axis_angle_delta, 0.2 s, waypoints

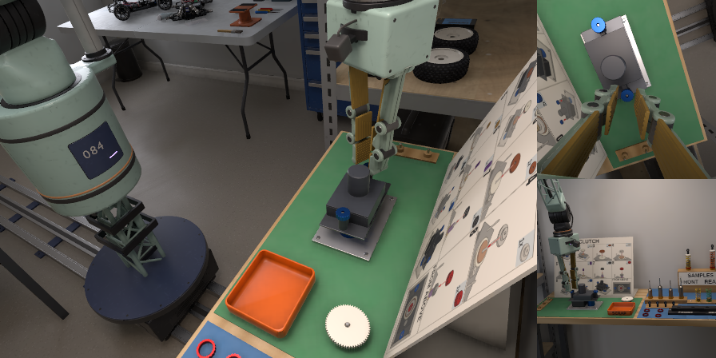R 855 89 106, 0 -3 -100, -87 49 -2, 29. Camera 998 -371 475, -48 60 -65, 84 51 -15

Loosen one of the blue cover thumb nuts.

position: 0.0 0.0 0.2; rotation: -0.01 -0.03 -1.00 20.0
